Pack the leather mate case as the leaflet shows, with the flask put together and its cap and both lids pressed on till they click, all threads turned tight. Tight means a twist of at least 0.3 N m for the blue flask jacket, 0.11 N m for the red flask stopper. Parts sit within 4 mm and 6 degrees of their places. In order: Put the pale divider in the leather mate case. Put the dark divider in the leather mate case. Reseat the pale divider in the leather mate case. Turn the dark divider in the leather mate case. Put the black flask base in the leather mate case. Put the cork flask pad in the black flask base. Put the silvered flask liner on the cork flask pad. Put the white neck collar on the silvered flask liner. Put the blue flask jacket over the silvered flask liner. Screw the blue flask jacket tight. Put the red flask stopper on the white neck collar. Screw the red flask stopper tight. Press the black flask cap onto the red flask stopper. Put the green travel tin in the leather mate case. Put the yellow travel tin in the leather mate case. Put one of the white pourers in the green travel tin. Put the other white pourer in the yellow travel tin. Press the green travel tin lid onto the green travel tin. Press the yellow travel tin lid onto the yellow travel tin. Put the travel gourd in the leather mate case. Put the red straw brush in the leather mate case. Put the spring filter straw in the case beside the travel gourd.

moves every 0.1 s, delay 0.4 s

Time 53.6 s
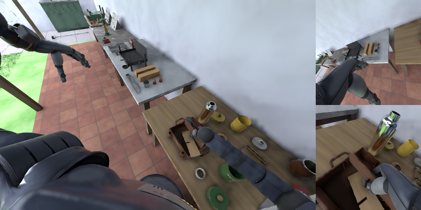C550 R557664322469595502572522566000t519545623i523555626m506547622r490544556l478542550e606611242 L415562349500600500460500408096t515512623i521394624m504394625r487393622l472396602e373569278 E524550

R500501500501498499500i499492497
R498501501503494499500
R498501502505492499500
R498501501505492499500t498509496
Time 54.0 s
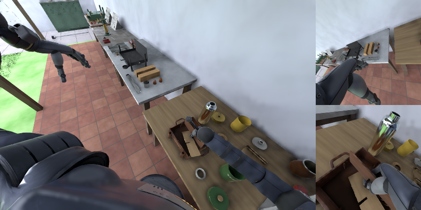C550 R557664322469595502572522566000t519545624i524555626m506546623r490544556l478542550e606611242 L415562349500600500460500408096t515512623i521394624m504394625r487393622l472396602e373569278 E524550

R498501500504494500500
R499501500502497500500
hold
hold
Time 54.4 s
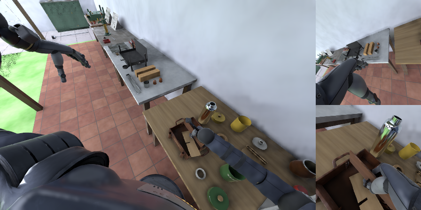C550 R556664323470595504567518572000t519545624i524555626m506546623r490544556l478542550e607610241 L415563349500600500460500408096t515512623i521394624m504394625r487393622l472396602e373569278 E524550

R499502500501499501500
R499503500502499501500
R500504499t499509497
R500505499
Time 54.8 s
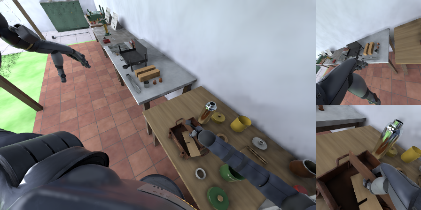C550 R556664323470595505563515576000t519545623i525555626m506546623r490544556l478542550e608610240 L415563349500600500460500408096t515512623i521394624m504394625r487393622l472396602e373569278 E524550

R501505500
R501504501
R500503500
R499503499
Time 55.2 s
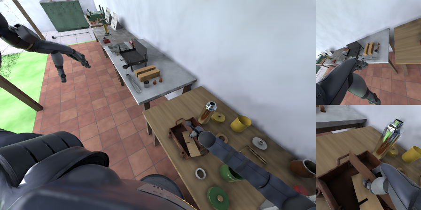C550 R555665323470595507562515577000t519545624i525555626m506546623r490544556l478542550e608611239 L415563349500600500460500408096t515512623i521394624m504394625r487393622l472396602e373569278 E524550

R500504500
R501504501
R501504500
R500504499
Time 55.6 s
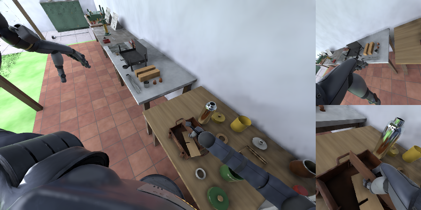C550 R555666323470595507562515577000t519545624i525555626m506546623r490544556l478542550e608611239 L415563349500600500460500408096t515512623i521394624m504394625r487393622l472396602e373569278 E524550

R500505499m500502501
Ri497492497
R500505499t500510496
hold
Rm500503503
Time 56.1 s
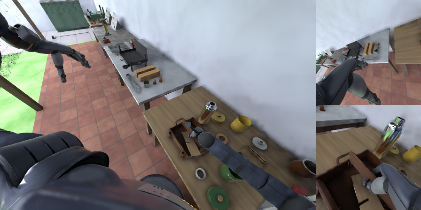C550 R556667323470595507562514577000t519545624i525555626m506545622r490544556l478542550e608611239 L415563349500600500460500408096t515512623i521394624m504394625r487393622l472396602e373569278 E524550

hold
R500504498i499491497
R500500498m501504503
R500496498
R500492499m500502501
R500491500t499508497i498492497m500500499
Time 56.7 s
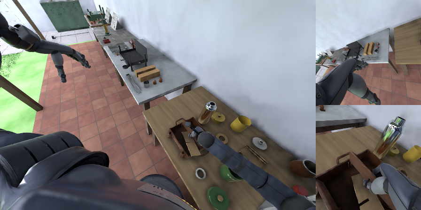C550 R556667323470595507562514577000t519545624i523555626m505545621r490544556l478542550e608611239 L415563349500600500460500408096t515512623i521394624m504394625r487393622l472396602e373569278 E524550

R500494500
hold
Rt500509497
Ri498491497m500500501
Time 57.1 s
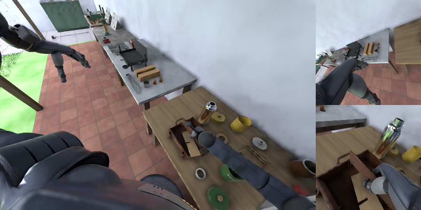C550 R555665323470595507563515577000t519546624i524555626m506547623r490544556l478542550e608611239 L415563349500600500460500408096t515512623i521394624m504394625r487393622l472396602e373569278 E524550

R500502500t500510496
R500504500501499500500m500499500
R500505499502499501500
R500506499
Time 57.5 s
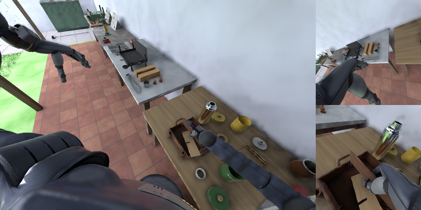C550 R555663323470595507562515577000t519545624i524555626m506547622r490544556l478542550e608610239 L415563349500600500460500408096t515512623i521394624m504394625r487393622l472396602e373569278 E524550

R500506499501500500500e502499500
R501505500
R502503501
R500503500
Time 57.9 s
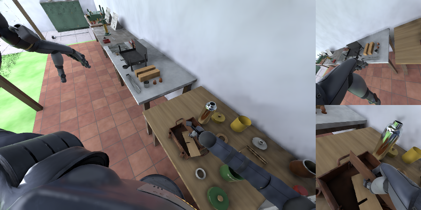C550 R555664323469595508562514577000t519546624i524555626m506546623r490544556l478542550e608610238 L415563349500600500460500408096t515512623i521394624m504394625r487393622l472396602e373569278 E524550

R499503499
R500504500
R501504501
R501503500
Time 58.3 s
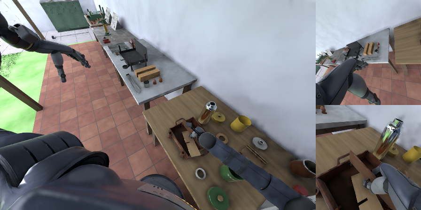C550 R556665323469595509562513578000t519546624i524555626m506546623r490544556l478542550e609610238 L415562349500600500460500408096t515512623i521394624m504394625r487393622l472396602e373569278 E524550

R500504499m500502501
R500505499i498490496
R500505499
hold
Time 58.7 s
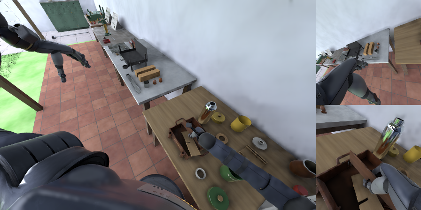C550 R556666323469595509562513578000t519545624i524555626m506545622r490544556l478542550e609611238 L415562349500600500460500408096t515512623i521394624m504394625r487393622l472396602e373569278 E524550

Rm500503503
hold
Rt500511496
hold
R500500498
R500496498
R500493499
R500491500t500508497i498491497m500500499
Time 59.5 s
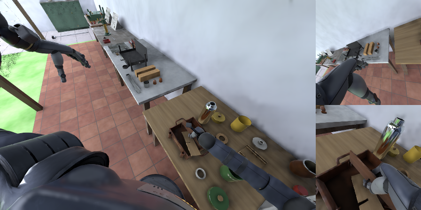C550 R556667323469595509562513578000t519545624i524555626m505545621r490544556l478542550e608611238 L415563349500600500460500408096t515512623i521394624m504394625r487393622l472396602e373569278 E524550

R500494500t500509497
hold
hold
Rt501510496
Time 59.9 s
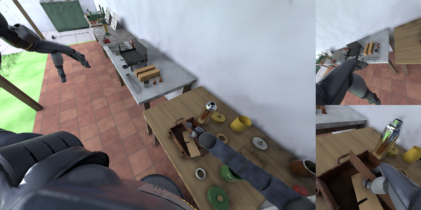C550 R556665323469595509562513578000t519545624i524555626m506547624r490544556l478542550e609610238 L415562349500600500460500408096t515512623i521394624m504394625r487393622l472396602e373569278 E524550

hold
Lr500502500
Li501500500m501500500r500520501l501508504
Li502500500m502500500r501552487l503537506
Li502500500r502561457l507560486
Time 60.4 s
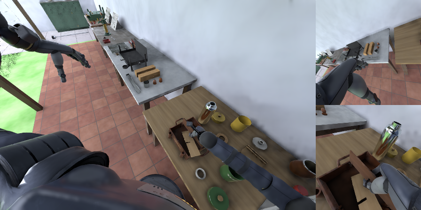C550 R556663323469595509562513578000t519545624i524555626m505546622r490544556l478542550e609610238 L415562349500600500460500408096t515512623i521394624m504394625r487393622l472396602e373569278 E524550

Lr502539448l506551460
Lr502512463l507523456
Lr501501489l501504476
Rt500509496 Lr500500498l500500492
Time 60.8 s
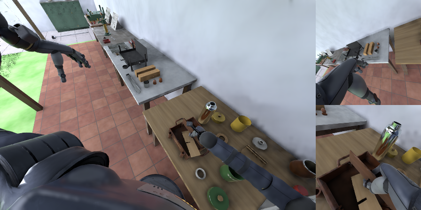C550 R556663323469595509562513578000t519545624i524555626m505546622r490544556l478542550e609610238 L415562349500600500460500408096t515512623i523395624m505394625r488435615l473424609e373569278 E524550

R500499500t501510496 Lt500496501i500507501m500504500r500499497l500499495
R500489500i498490496 Lt500488501i500513501m500512500
R501479500 Lt500492501i500507500m500512500r500500498
R502472499i497490496e508488505 Lt500494500i501504500m500505500
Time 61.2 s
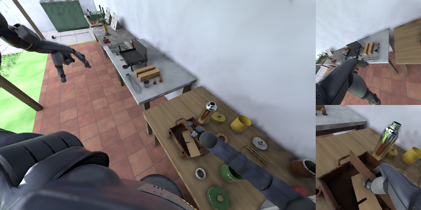C550 R556663323469595509562513578000t519545624i524555626m505546622r490544556l478542550e609610238 L415562349500600500460500408096t515512623i523394624m506394625r490460569l479462565e373569278 E524550

R504471497 Lt500499500
R515475490 Lt500493501i500505501m500502500r500500499l500500499
R526482481 Lt500497500i500502500r499500500l500501500
R534489475 Lt500494500i500502500r500500499
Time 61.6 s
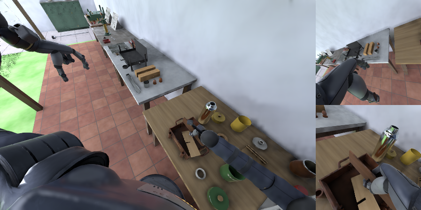C550 R556658323469595509562513578000t519545624i525554626m505546622r490544556l478542550e610609239 L415562349500600500460500408083t515503624i523406625m506404625r490460566l479461560e373569278 E524550

R538495472e527477463 Lt500501500i500499500r500500501
R539497472e526473460 Li500499500
R539497472e522471459
R539498472 Ll500499500
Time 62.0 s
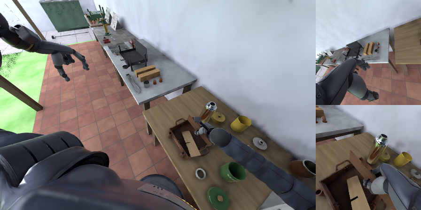C550 R564646317469595509562513578000t519545624i523555626m505546622r490544556l478542550e620601231 L415563349500600500460500408075t515498625i524409626m506407625r490460566l479461560e373569278 E524550

R540498472
R540497472
R539497471
R539497472
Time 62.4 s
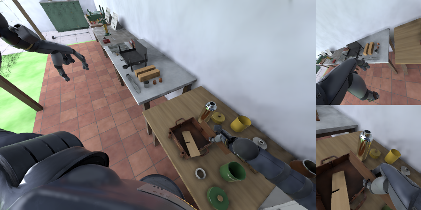C550 R579644306469595509562513578000t519545624i523555626m505546622r490544556l478542550e627592217 L415563349500600500460500408076t515499625i524408626m506407625r490460566l479462560e373569278 E524550

R538498473
R532498478
R523498484
R512500492
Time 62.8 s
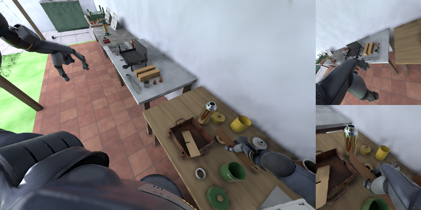C550 R596643294469595509562513578000t519545624i523555626m505546622r490544556l478542550e633577200 L415563349500600500460500408076t515499625i524408626m506407625r490460567l478461560e373569278 E524550

R504501497
hold
hold
hold
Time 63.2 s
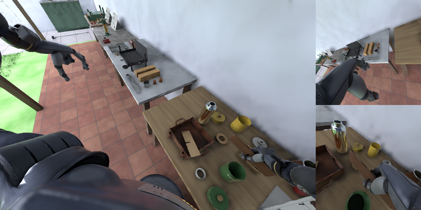C550 R610641284469595509562513578000t519545624i523555626m505546622r490544556l478542550e633563189 L415563349500600500460500408076t515499625i524408626m506407625r490460567l478461560e373569278 E524550

hold
hold
L500502500
hold
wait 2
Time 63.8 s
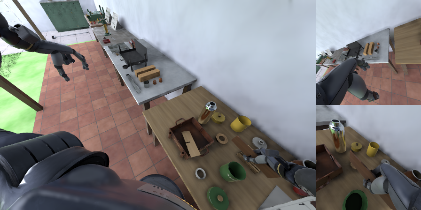C550 R611641283469595509562513578000t519545624i523555626m505546622r490544556l478542550e633562188 L415563349500600500460500408076t515499625i524408626m506407625r490460567l478461560e373569278 E524550

hold
L500503500
L499507501499500499500
L498511503499500498500
L497514505498500498500e501507499
L497518505498499497500e503512500
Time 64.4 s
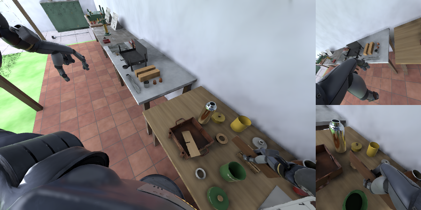C550 R611641283469595509562513578000t519545624i523555626m505546622r490544556l478542550e633562188 L415563349500600500460500408076t515499625i524408626m506407625r490460567l478461560e373569278 E524550

L498523506498499496500e503515497
L499528507497500496500e504516498
L501532508497500495500e505517498
L503536508497501494500e506519497
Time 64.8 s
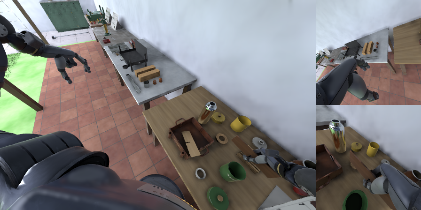C550 R611641283469595509562513578000t519545624i523555626m505546622r490544556l478542550e633562188 L414568350503600498460499408076t515499625i524408626m506407625r490460567l478461560e373571277 E524550

L506540508496501494500e508522498
L511544508496502494500e510524500
L516547508496503493500e512526501
L522549508496504493500e514527502
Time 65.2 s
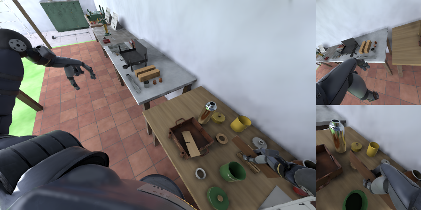C550 R611641283469595509562513578000t519545624i523555626m505546622r490544556l478542550e633562188 L415580353510599493460498408076t515499625i524408626m506407625r490460567l478461560e375578276 E524550

L529550508496504493500e517528503
L536551506497505492500e520529505
R500502500 L543551504497507492500e521529506
L550550502497509493500e524528508
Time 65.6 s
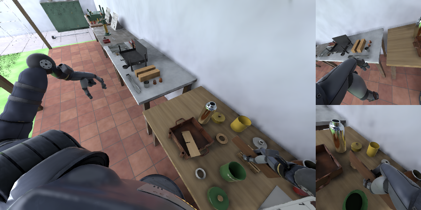C550 R611641283469595509562513578000t519545624i523555626m505546622r490544556l478542550e633562188 L422602357520597485455496411076t515499625i524408626m506407625r490460567l478461560e381592276 E524550

Rt501510496 L557547500498510493500e526527510
L564543498499510493500e528525511
L568539495500511493500
L572534491501513494500
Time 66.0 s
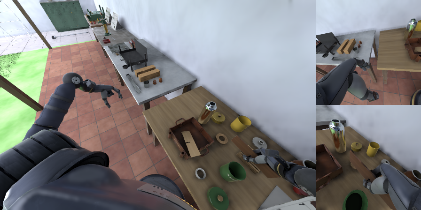C550 R611641283469595509562513578000t519545624i523555626m505546622r490544556l478542550e633562188 L441624359529593477445496416076t515499625i524408626m506407625r490460567l478461560e391604279 E524550

L574529488502514494500e532518514
L574523485502514494500e531514515
L573518482503514495500e531512515
L571514479504514496500e531511515
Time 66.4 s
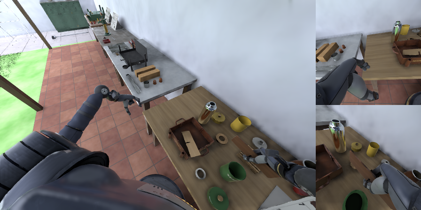C550 R611641283469595509562513578000t519545624i523555626m505546622r490544556l478542550e633562188 L467640357533590471433500426076t515499625i524408626m506407625r490460567l478461560e400613283 E524550

L566511477505514496500e530508514
L561508476506514496500e528506513
L556505475506513497500e527504513
L550504475505512498500e525502512
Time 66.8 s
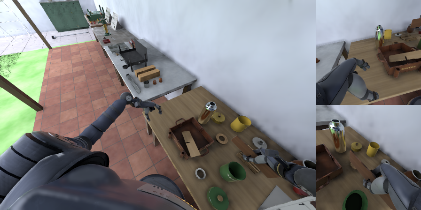C550 R611641283469595509562513578000t519545624i523555626m505546622r490544556l478542550e633562188 L503649349532588466417509445076t515499625i524408626m506407625r490460567l478461560e418621291 E524550

L544502477505511498500e523500511
L538502479505510498500e520500509
L531501481505509498500e517499508
L525501483505507498500e513499506
